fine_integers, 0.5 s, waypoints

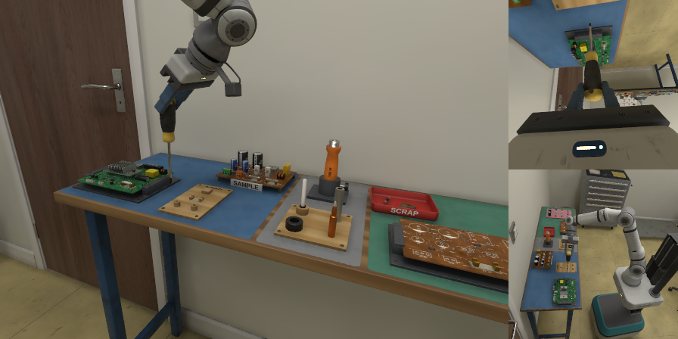R 555 -113 216, 14 70 -70, -99 16 -4, 33. Base. Camera 11 -457 294, 91 26 -33, 28 -96 2
55507,-11280,21602,-15890,18465,6312,3264,0,0,0

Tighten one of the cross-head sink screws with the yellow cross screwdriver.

55404,-11429,18134,-15646,18568,6838,2541,7,0,0
